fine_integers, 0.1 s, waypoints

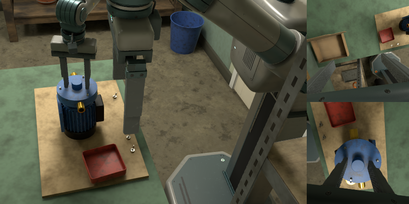R 700 0 1044, 0 0 -100, 98 -20 0, 56. L 620 453 1374, 0 0 -100, 0 -100 0, 128. Camera 698 886 1761, -21 -72 -66, -97 20 9
69969,9,104385,24308,19881,-49,5600,62028,45251,137371,31410,-18,-23,12800

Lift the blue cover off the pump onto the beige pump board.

69969,9,104985,24308,19886,-53,19,62087,45225,137349,31417,-19,-10,12800
